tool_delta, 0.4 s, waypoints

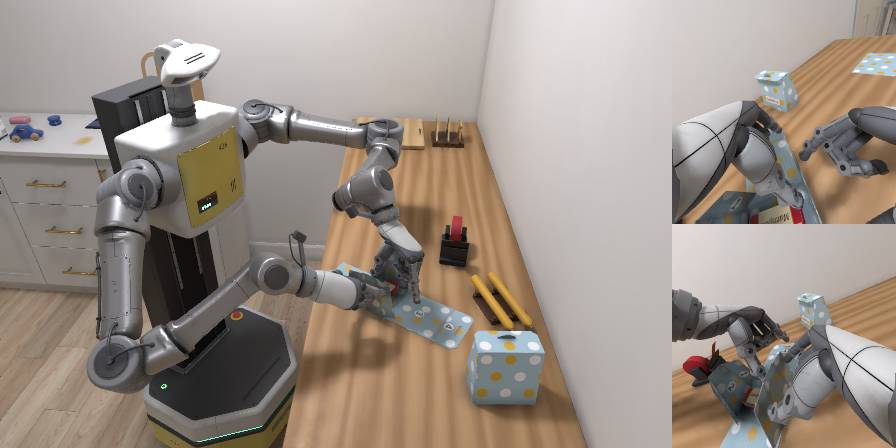R 55 723 841, 48 57 67, 81 0 -58, 48, tips 11 7 134, 16 95 136, 6 47 80, -11 43 71. L 120 724 834, -17 95 -25, -81 0 58, 68, tips 9 7 134, 16 -108 135, 7 -47 80, -11 -43 71. Base. Camera 1643, -1 55 83, 100 1 0

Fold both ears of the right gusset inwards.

R510500517500500500501t500499500i500500500m500500500r500500500 L501500501500500500499t500499501i500500500m500500500r500500500 B500500500
